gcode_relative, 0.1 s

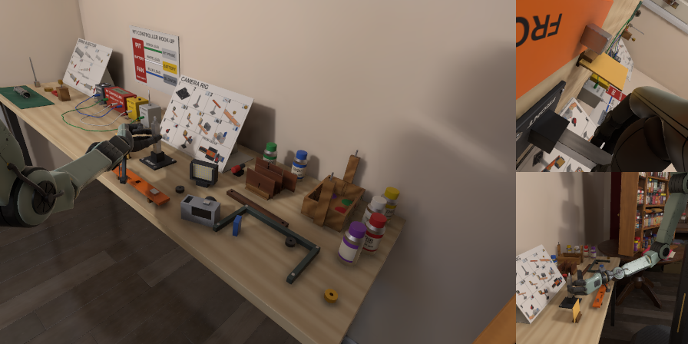R 210 683 903, 73 67 -11, -67 74 1, 16, tips 12 32 148, 29 66 150, 7 67 150, -14 52 68. Base. Camera 405 -323 1354, 18 85 -50, 98 -15 11

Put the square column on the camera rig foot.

G91 G1 X0.3 Y0.3 Z3.8 A0.0 B0.0 C0.0 S0.9
